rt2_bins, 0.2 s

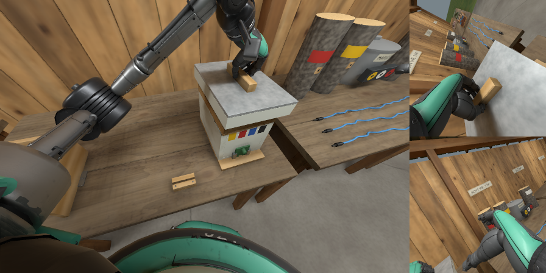R 447 -319 400, 65 74 -20, 75 -57 34, 96, tips 15 -12 123, 21 106 124, 4 106 125, -13 107 122, -28 104 102. L 526 -22 291, 36 23 -91, -45 89 5, 21, tips 15 -31 124, 21 -66 125, 4 -66 126, -12 -62 121, -28 -62 109. Base. Head 10 47. Camera 110 14 496, 61 12 -78, 17 -99 -1

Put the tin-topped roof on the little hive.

0 128 128 128 128 128 128 0 128 128 128 128 128 128 128 128 128 128 128 128 128 128 128 128 129 126 131 125 126 240 128 128 128 128 128 128 128 128 128 128 128 128 128 128 128 128 128 128 128 128
